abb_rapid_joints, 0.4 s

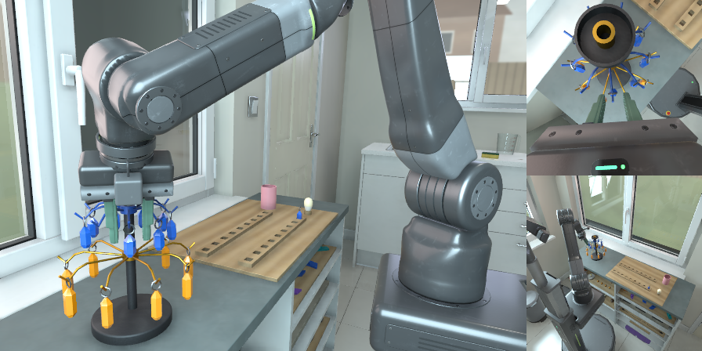R joints -50 39 80 -22 65 109, 503 311 194, 23 -26 -94, -75 -66 0, 32. Torso joints 489. Base. Camera 153 710 381, 34 -92 -19, -93 -36 3
MoveAbsJ [-49.6,39.1,80.5,-22.0,64.9,108.6], vmax, fine, tool0;
g_MoveTo 32.3;
Set_torso [489.5];
Set_base [0.0,0.0,0.0];

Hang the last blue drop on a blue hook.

MoveAbsJ [-49.4,29.4,85.9,-21.3,67.4,103.0], vmax, fine, tool0;
Set_base [0.0,0.1,0.0];
